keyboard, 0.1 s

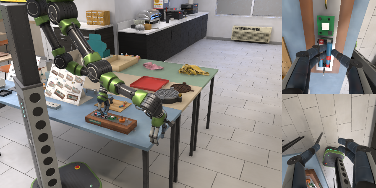R 76 701 1043, 0 100 0, -58 0 -82, 46, tips 0 -32 145, 12 31 147, -12 31 147. L -276 812 1549, 0 100 0, -52 0 -86, 9, tips 0 14 145, 12 -13 146, -12 -12 146. Base. Camera 902, -1 40 92, 100 2 0

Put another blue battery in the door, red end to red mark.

L> f1 x9
